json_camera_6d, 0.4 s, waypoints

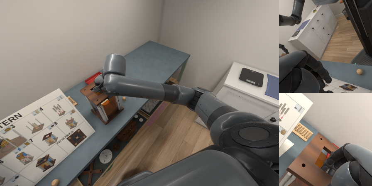R -167 0 562, 2 66 75, -76 -47 44, 34, tips 16 22 123, 26 72 124, 6 72 124, -13 42 57. L -489 196 353, 0 65 76, -98 13 -12, 15, tips 17 -31 124, 25 -63 125, 6 -62 125, -14 -63 121. Base. Camera 642, 0 -65 -76
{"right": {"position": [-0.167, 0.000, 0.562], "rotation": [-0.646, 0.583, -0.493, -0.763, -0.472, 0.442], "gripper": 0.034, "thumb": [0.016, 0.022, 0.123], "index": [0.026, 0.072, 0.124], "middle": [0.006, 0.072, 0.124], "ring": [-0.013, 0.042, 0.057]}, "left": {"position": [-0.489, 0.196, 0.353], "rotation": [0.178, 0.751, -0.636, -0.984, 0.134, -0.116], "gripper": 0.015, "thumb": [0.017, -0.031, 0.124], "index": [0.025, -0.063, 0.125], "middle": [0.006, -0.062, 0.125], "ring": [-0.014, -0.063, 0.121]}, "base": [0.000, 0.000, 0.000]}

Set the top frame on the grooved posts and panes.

{"right": {"position": [-0.171, 0.005, 0.562], "rotation": [-0.638, 0.586, -0.500, -0.770, -0.468, 0.434], "gripper": 0.019, "thumb": [0.019, 0.052, 0.113], "index": [0.025, 0.055, 0.120], "middle": [0.006, 0.056, 0.119], "ring": [-0.013, 0.042, 0.057]}, "left": {"position": [-0.488, 0.196, 0.353], "rotation": [0.178, 0.751, -0.635, -0.984, 0.135, -0.116], "gripper": 0.015, "thumb": [0.017, -0.031, 0.124], "index": [0.025, -0.062, 0.125], "middle": [0.006, -0.062, 0.125], "ring": [-0.014, -0.062, 0.121]}, "base": [0.000, 0.000, 0.000]}
